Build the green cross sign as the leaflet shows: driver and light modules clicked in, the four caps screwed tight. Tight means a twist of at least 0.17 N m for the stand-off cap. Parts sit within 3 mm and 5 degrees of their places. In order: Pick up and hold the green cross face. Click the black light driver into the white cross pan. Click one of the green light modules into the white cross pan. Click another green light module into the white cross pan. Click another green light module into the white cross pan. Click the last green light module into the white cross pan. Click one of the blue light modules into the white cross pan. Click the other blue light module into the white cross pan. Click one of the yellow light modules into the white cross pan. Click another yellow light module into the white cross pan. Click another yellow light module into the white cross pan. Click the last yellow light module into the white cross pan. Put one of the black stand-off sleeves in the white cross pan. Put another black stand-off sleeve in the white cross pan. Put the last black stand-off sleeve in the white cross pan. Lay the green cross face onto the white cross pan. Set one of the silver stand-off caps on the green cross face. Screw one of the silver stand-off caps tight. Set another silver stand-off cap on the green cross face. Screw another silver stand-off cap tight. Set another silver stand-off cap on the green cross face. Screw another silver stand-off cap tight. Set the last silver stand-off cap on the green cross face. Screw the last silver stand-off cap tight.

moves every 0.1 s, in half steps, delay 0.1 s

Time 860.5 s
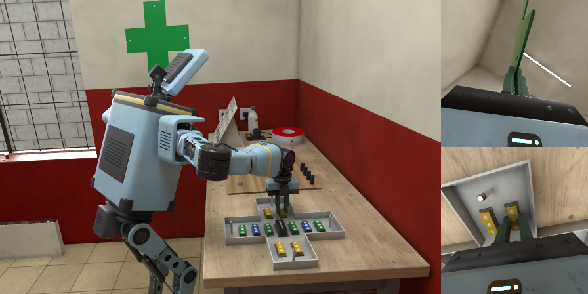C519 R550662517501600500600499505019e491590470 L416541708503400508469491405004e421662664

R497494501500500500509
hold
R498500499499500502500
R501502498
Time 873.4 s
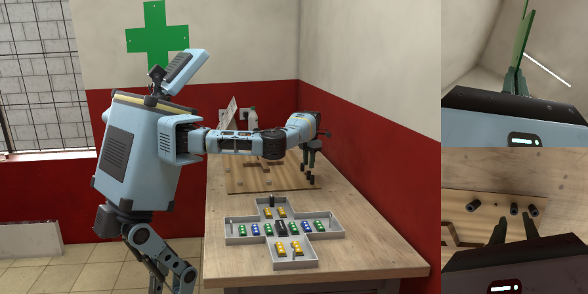C519 R593646589500600500537500407034e544598530 L416542708503400508469491405004e421662664

hold
hold
hold
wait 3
R500506500
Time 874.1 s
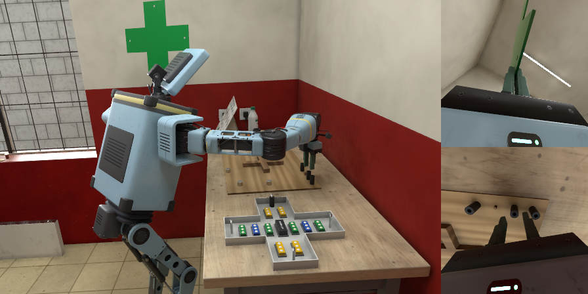C519 R593647589500600500537500407034e544598530 L416542708503400509469491405004e421662664

R500514500
R502524501
R502530501
R500528500
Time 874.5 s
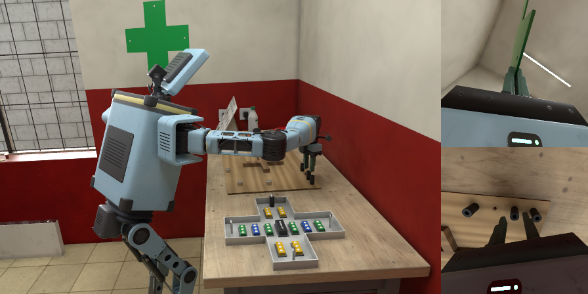C519 R593652589500600500537500407034e543599530 L416542708503400509469491405004e421662664

R498522499
R500512500
hold
R500500500
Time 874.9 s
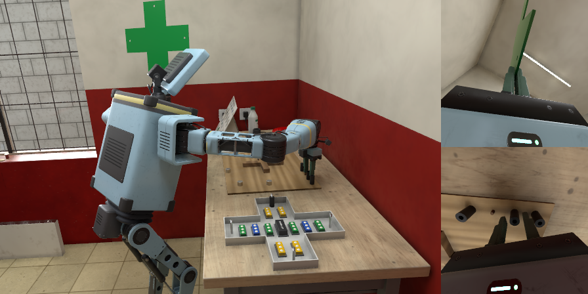C519 R593655589500600500537500407034e543601530 L416542708503400509469491405004e421662664

R500500500500500500466
hold
hold
hold
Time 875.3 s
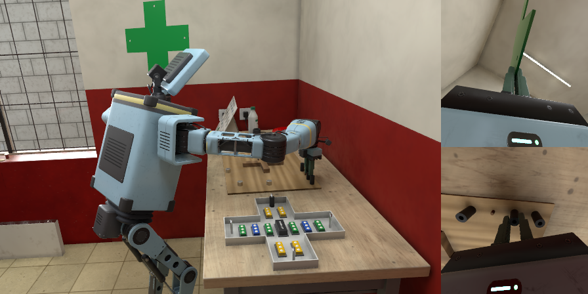C519 R593655589500600500537500407018e543601530 L416542708503400508469491405004e421662664

hold
hold
R498482499
R499462497
R499440496
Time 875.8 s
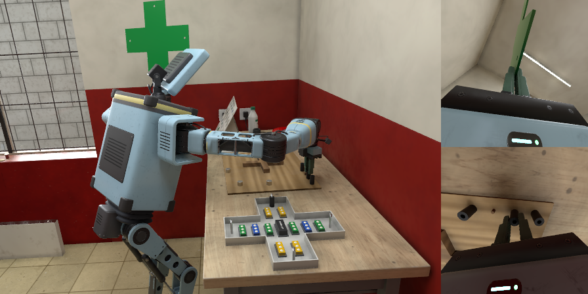C519 R593651589500600500537500407018e543599530 L416542708503400509469491405004e421662664

R497430490
R491430473
R484442451
R477464428
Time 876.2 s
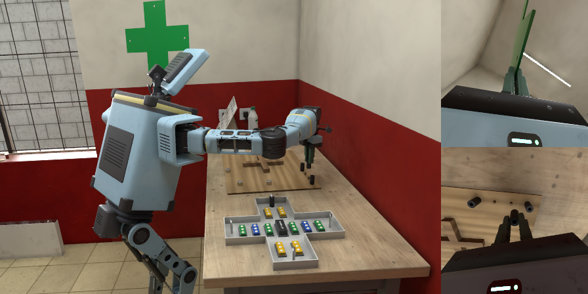C519 R591637583500600500537500407018e542595525 L416542708503400509469491405004e421662664

R471484409
R469494399
R465498396
R465500396
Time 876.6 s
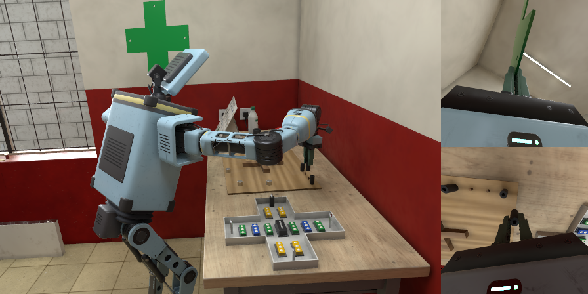C519 R585634562500600500537500407018e534594506 L416542708503400508469491405004e421662664

R465500396
R466500394
R466500394
R466500394
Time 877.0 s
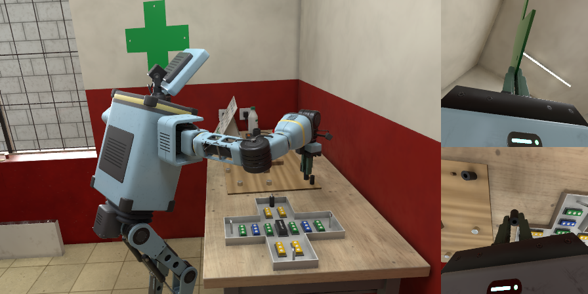C519 R578634540500600500537500407018e521593488 L416542708503400509469491405004e421662664

R464500395e429500438
R465500396
R465500396
R465500396
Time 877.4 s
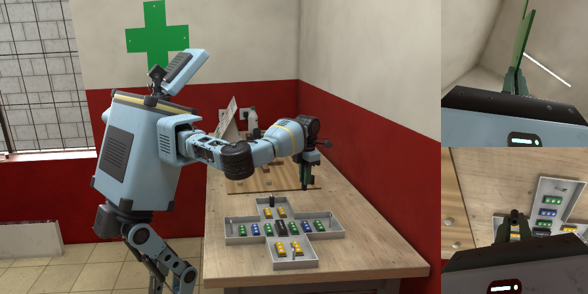C519 R570634517500600500537500407018e505592476 L416542708503400509469491405004e421662664

R465500396e432500465
R466500394e434504470
R466500394e437502475
R466500394e444498480
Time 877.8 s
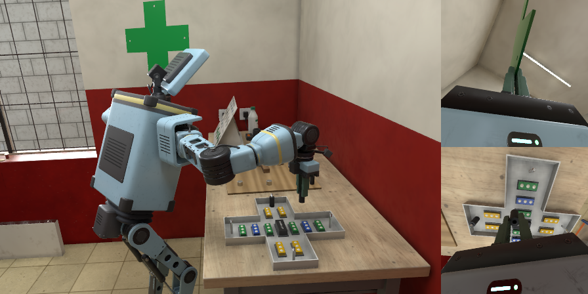C519 R563634494500600500537500407018e491592469 L416542708503400509469491405004e421662664

R465500396e442486483
R465500396e447476487
R465500396e457482491
R465498396e462492493
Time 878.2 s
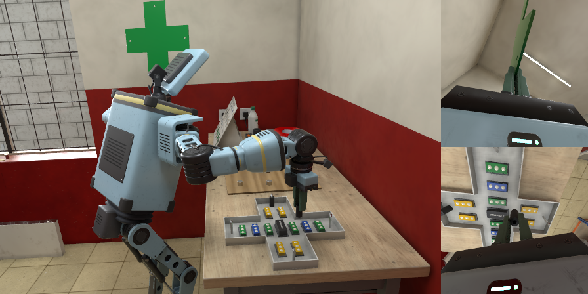C519 R556634471500600500537500407018e479589466 L416542708503400509469491405004e421662664

R467502399e472498494
R471508411499500502500e480502497
R476510425
R482512449
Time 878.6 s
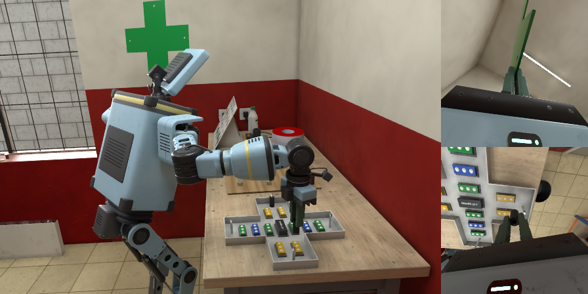C519 R550636451500600500537500407018e474589465 L416542708503400508469491405004e421662664

R489512471
R497508486
R499504496
hold
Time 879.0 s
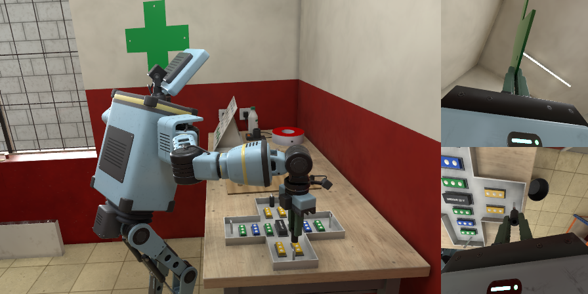C519 R548637447500600500537500407018e473589465 L416542708503400509469491405004e421662664

hold
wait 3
R503514503
R505526504
R501524503
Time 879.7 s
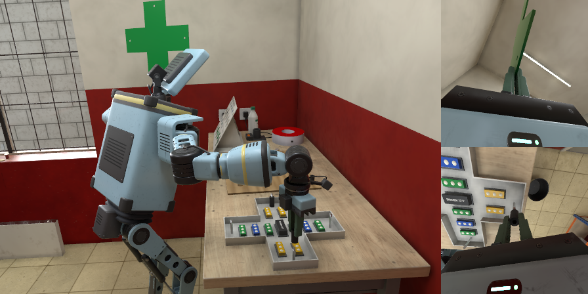C519 R548639448499600500537500407018e474590465 L416542708503400509469491405004e421662664

R496516499
R494512498
R494512498
R499514497
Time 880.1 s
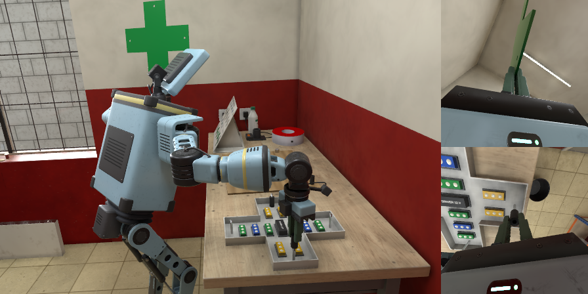C519 R548643448500600500537500407018e473591465 L416542708503400509469491405004e421662664

R503516499
R502510501e500512500
R500504500
hold
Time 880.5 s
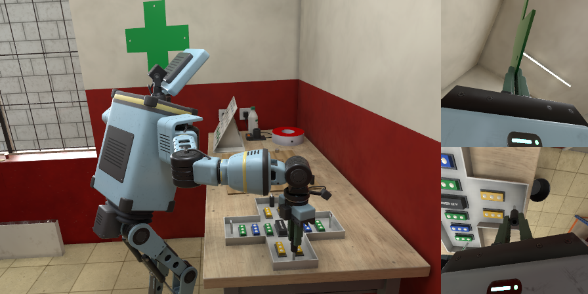C519 R548645448500600500537500407018e473592465 L416542708503400508469491405004e421662664

hold
R500518500
R500536500
R500546500
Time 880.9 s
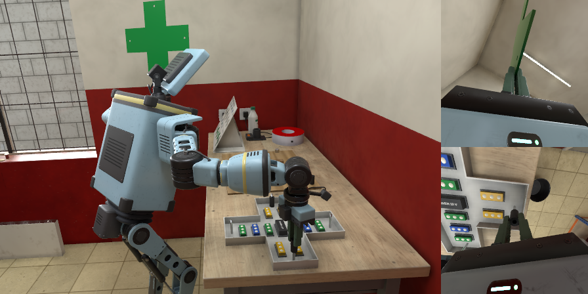C519 R548648448499600500537500407018e473593465 L416542708503400509469491405004e421662664

R502548501
R502536501
R502522501
hold
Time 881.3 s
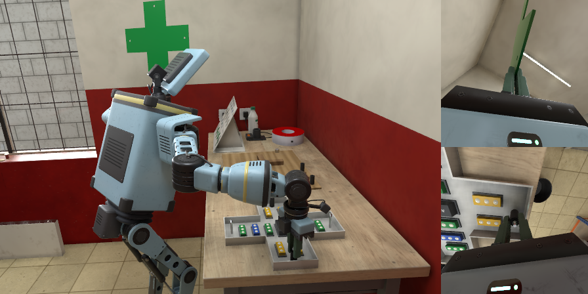C519 R548656448500600500537500407018e473595465 L416542708503400509469491405004e421662664

R500508500
hold
hold
R500508500500500500510
R500508500500500500509
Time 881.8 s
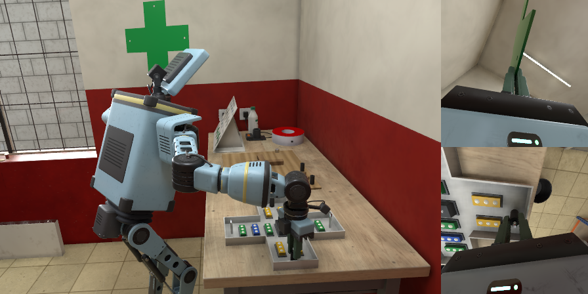C519 R548656448500600500537500407018e473595465 L416542708503400509469491405004e421662664

hold
R501504498
hold
hold
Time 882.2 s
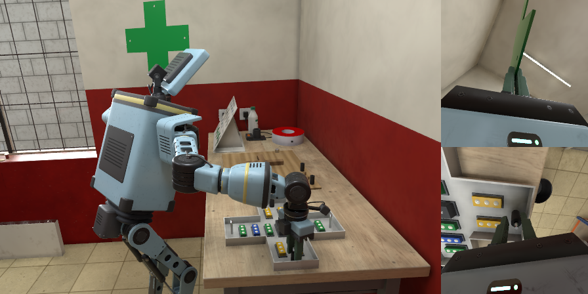C519 R548657448500600500537500407026e473595465 L416542708503400509469491405004e421662664

hold
R501484498e496502501
R500464500
R504448508
R507442522
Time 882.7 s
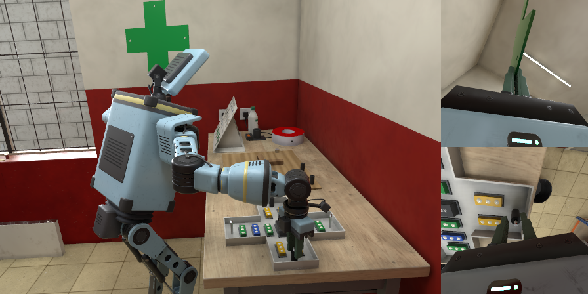C519 R548652448500600500537500407027e473594465 L416542708503400508469491405004e421662664

R515448542
R522460561e512492502
R532478582e522500504
R538494595500500500503e532502505
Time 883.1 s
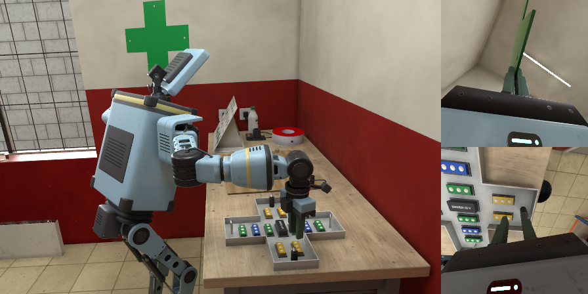C519 R552642459500600500537500407027e476591465 L416542708503400508469491405004e421662664

R538500601e540500508
R537500603502500501503e543500509
R537500603e551502512
R538500601e554502515
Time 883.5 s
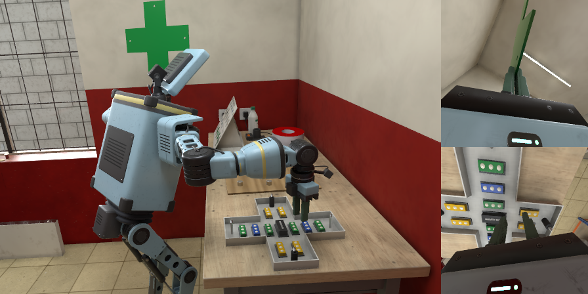C519 R560642481500600500537500407032e485591468 L416541708503400508469491405004e421662664

R538502601e558500521
R540502602501500498500e563504525 Le498504506
R539500604e566506528
R538498601e569502533
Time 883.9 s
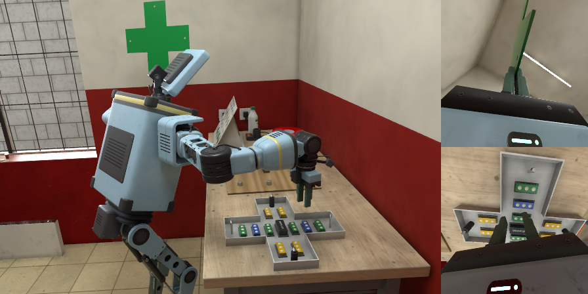C519 R568642503500600500537500407032e499592473 L416541708503400509469491405004e421662664

R538502601e572502541
R538500601e573506546
R537500603
R538498601
